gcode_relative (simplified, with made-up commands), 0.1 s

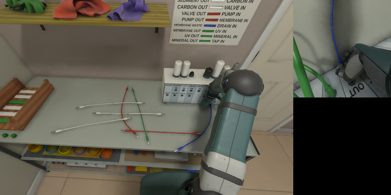R 629 -255 828, 41 -64 -65, -9 68 -73, 2, tips 19 34 106, 19 57 107, 6 45 62. Base. Head 2 48. Camera 18 176 1559, 67 2 -74, 4 -100 0

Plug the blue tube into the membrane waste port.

G91 G1 X0.6 Y0.3 Z0.0 A0.0 B0.0 C0.0 S0.0
M100 (thumb) 0.2 3.0 -2.0
M100 (index) 0.0 -2.0 -2.0
